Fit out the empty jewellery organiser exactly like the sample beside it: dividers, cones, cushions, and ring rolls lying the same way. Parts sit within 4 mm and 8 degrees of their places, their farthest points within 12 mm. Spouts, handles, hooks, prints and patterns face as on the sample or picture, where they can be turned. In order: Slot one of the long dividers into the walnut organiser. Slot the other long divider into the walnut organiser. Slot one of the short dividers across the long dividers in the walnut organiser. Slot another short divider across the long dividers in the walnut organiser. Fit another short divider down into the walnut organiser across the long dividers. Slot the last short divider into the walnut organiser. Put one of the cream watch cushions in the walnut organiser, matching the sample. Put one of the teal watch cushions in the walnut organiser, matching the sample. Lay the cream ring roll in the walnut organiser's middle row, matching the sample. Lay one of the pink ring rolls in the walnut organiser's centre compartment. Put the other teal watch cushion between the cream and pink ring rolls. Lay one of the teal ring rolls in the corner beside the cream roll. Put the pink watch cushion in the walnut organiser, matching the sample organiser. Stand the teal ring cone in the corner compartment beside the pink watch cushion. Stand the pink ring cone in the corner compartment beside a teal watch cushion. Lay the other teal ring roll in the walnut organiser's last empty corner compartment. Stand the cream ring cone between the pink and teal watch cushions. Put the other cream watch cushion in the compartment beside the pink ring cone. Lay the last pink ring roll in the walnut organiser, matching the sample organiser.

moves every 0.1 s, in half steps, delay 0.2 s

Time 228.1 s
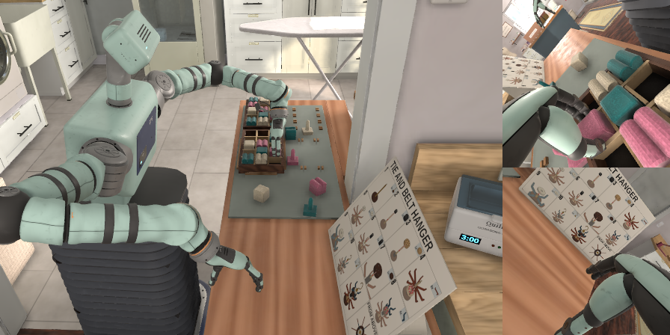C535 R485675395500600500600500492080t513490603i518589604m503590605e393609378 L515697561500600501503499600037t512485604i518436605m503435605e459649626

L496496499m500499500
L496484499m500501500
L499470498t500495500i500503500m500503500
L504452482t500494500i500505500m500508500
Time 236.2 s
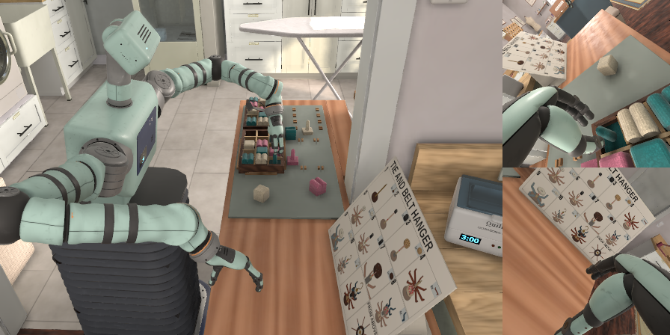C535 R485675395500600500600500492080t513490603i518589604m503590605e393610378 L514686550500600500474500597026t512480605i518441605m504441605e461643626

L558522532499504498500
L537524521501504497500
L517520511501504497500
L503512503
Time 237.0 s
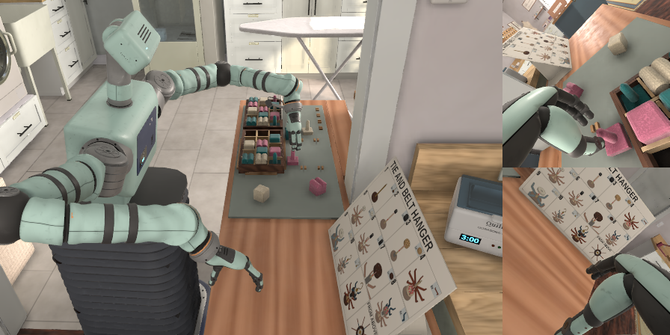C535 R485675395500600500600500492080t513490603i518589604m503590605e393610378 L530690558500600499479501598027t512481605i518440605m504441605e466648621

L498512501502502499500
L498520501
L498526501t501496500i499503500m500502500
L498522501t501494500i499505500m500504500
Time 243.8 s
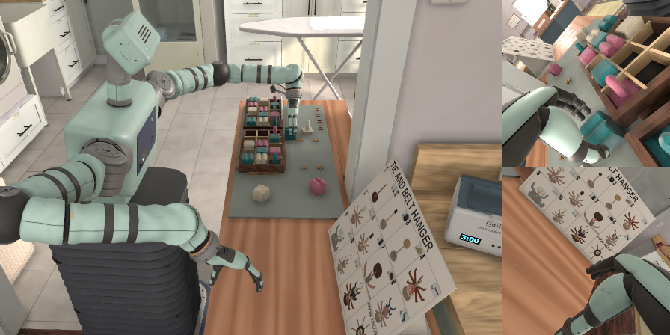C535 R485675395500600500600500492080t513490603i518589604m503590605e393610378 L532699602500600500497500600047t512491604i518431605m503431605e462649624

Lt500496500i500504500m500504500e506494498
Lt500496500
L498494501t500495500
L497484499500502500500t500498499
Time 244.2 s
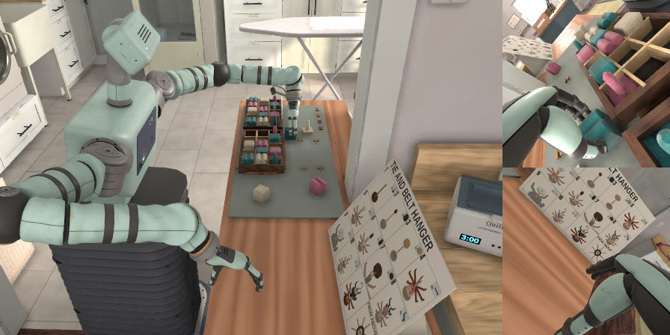C535 R485675395500600500600500492080t513490603i518589604m503590605e393610378 L532700602500600500497500600035t513486605i518438606m503438606e462649624

L497470499t500493499i500505499m500504499
L498452501i500506499
L498436501500498500500
L495440498501488502500m501503499
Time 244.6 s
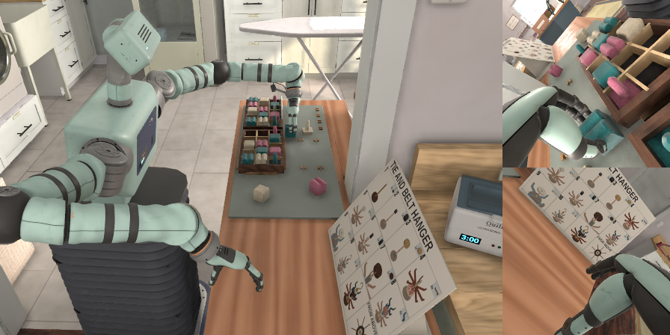C535 R485675395500600500600500492080t513490603i518589604m503590605e393610378 L532696602500600500498500600032t513485605i518440605m503440606e462647624

L491452499501478502500t501494499m501503499
L485460499499470503500
L476466498499466504500m500503499
L467476497499464504500i500504499
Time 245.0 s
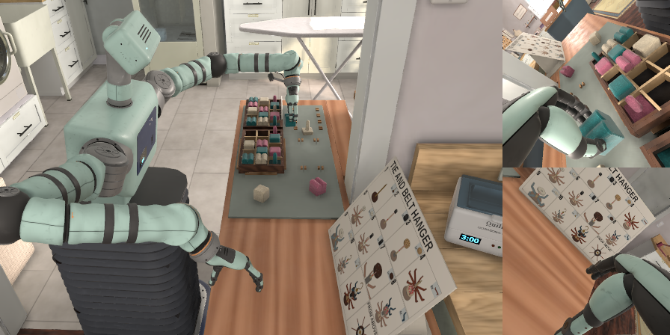C535 R485675395500600500600500492080t513490603i518589604m503590605e393609378 L531684602499600501486499599029t513483605i518442605m504441605e460641627

L463482496499464504500
L461486497499464504500
L461490497498464505500
L461494497498466505500
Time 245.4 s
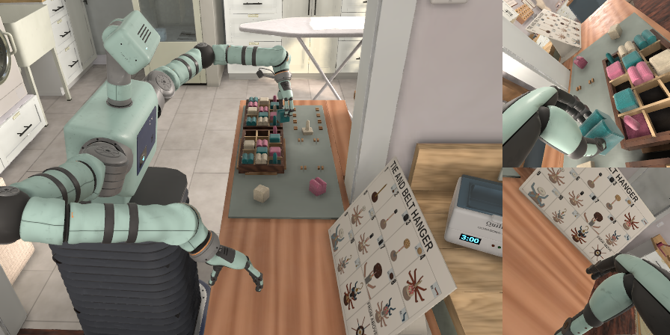C535 R485675395500600500600500492080t513490603i518589604m503590605e393610378 L524680601496600500459498591028t513483604i518442605m504442605e449634633

L460496495499466504500
L460498495499464504500
L459498498499464504500
L459498498499464504500
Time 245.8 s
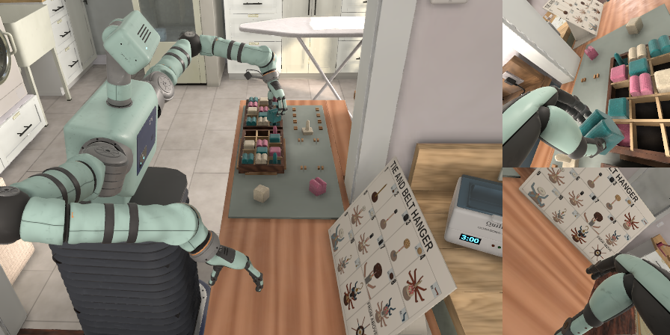C535 R485675395500600500600500492080t513490603i518589604m503590605e393610378 L516679600492600498436497576028t513483604i518443605m504442605e437624637

L461498497499464504500
L461498497499466504500
L458498496498466505500
L459500498498464505500
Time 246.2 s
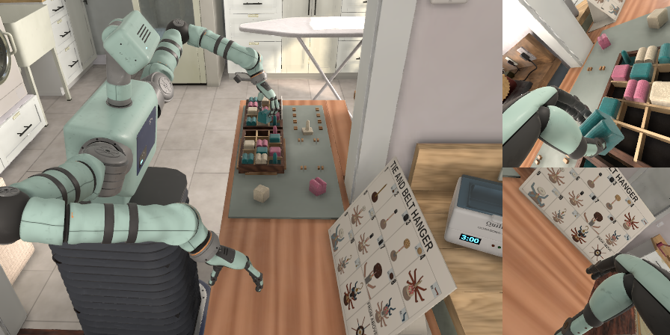C535 R485675395500600500600500492080t513490603i518589604m503590605e393610378 L507679599490599495417494555028t513483604i518443605m504442605e428612635

L461504497500464506500e477462483
L463510496500464506500
L468516499499464504500
L475524501499466504500
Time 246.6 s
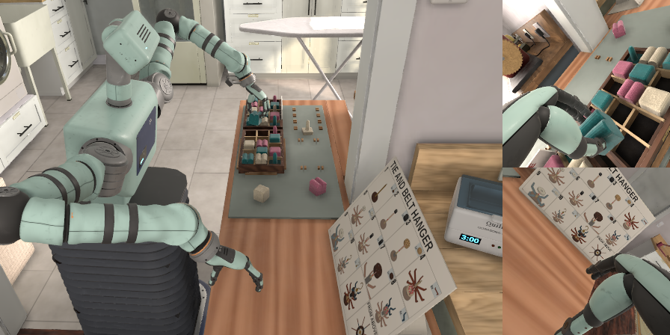C535 R485675395500600500600500492080t513490603i518589604m503590605e393610378 L498680599488599492405491530028t513483604i518443605m504442605e421602631

L483530500499470504500
L491528499501482502500
L497520499500494500500
L498510501
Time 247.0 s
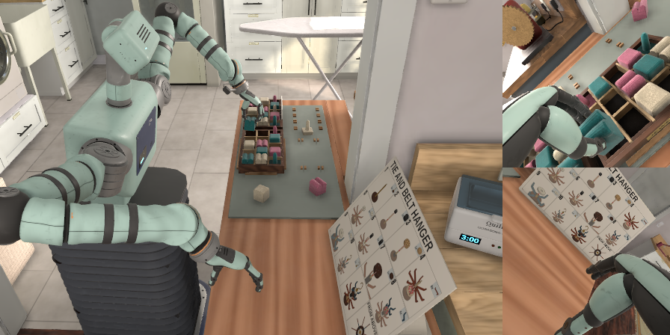C535 R485675395500600500600500492080t513490603i518589604m503590605e393610378 L494687598487599489401488507028t513483604i518443605m504442605e422595627

hold
hold
hold
L499496503502498499500
L499496504501498497500
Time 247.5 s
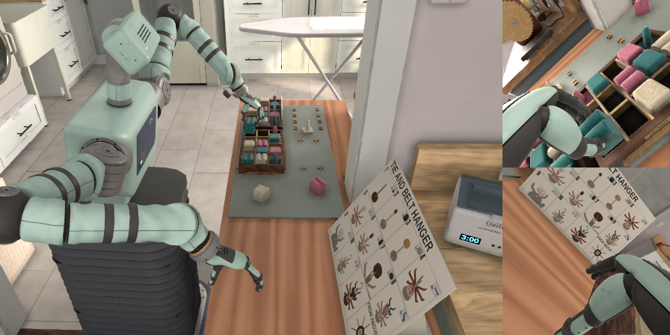C535 R485675395500600500600500492080t513490603i518589604m503590605e393610378 L494689598487599489401488506028t513483604i518443605m504442605e424596627

L499500504501498497500
L502506506
L502510506
L501510504
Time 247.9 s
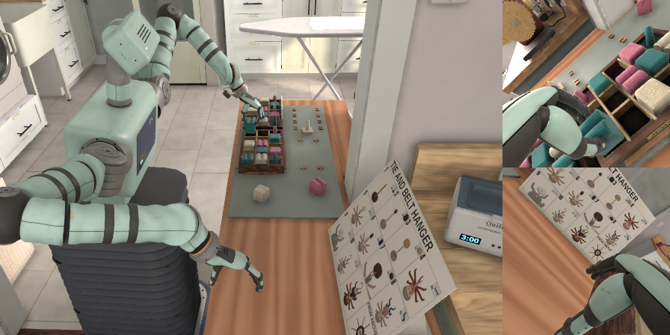C535 R485675395500600500600500492080t513490603i518589604m503590605e393610378 L494689599489599489401489505028t513483604i518443605m504442605e424596627

L498512501505500496500
L495514498509500490500
L492516494511500488500
L489516493512500487500
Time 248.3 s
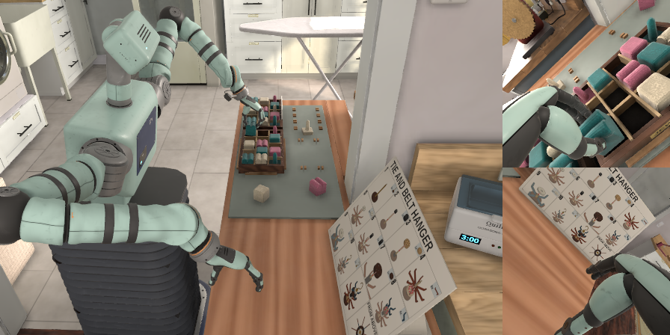C535 R485675395500600500600500492080t513490603i518589604m503590605e393610378 L495692600490599491401490504028t513483604i518443605m504442605e425599629

L492514496511500488500
L494510496507500491500i500503500
L497504497504500494500t500498500i500499500m500499500
L497500499t500504500i500493500m500493500
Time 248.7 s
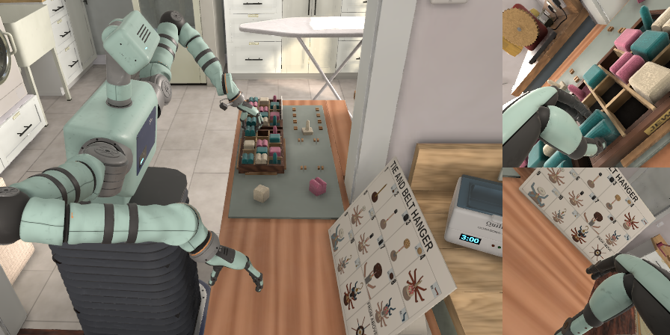C535 R485675395500600500600500492080t513490603i518589604m503590605e393610378 L494696599499600499400499504028t513483604i518443605m504442605e424604632

Lt500507500i500489500m500490500
Lt500508500i500490500m500491500
Lt500507500m500494500
Lt500505500
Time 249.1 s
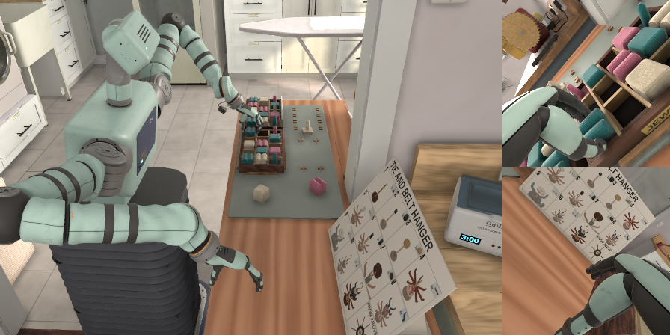C535 R485675395500600500600500492080t513490603i518589604m503590605e393610378 L493697598502600501400502504037t513486604i518436605m504436605e424605633

L498496501m500499500
L498486501
L500470500t500496500i500503500m500503500
L505448502t500490500i500509500m500508500
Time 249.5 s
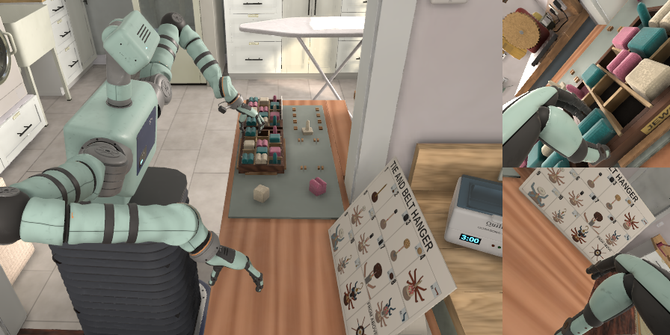C535 R485675395500600500600500492080t513490603i518589604m503590605e393610378 L493697598502600501400502504049t513492604i518430605m504430605e424605633

L519434506500498500500t500497500i500502500m500501500
L553448511t500494500i500503500m500502500
L587472518500496500500t500498500i500503500m500504500
L602492523t500496500i500505500m500505500
